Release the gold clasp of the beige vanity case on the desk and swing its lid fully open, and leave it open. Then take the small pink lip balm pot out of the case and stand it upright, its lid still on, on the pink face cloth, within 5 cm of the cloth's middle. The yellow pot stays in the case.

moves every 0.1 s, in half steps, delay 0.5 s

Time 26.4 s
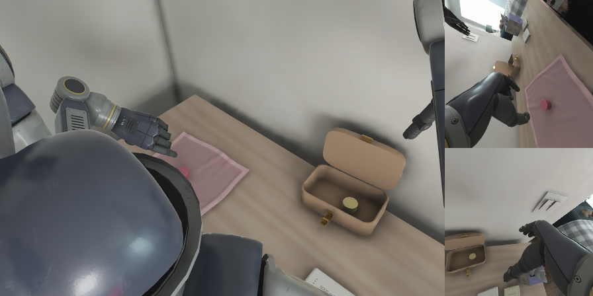C545 R574584340493598521598503519096t515488623i521606624m504606625r487607622l472604602e551578260 L455648403535586537417510555036t515489624i515418625m506457574r490460566l479461559e436624333

done
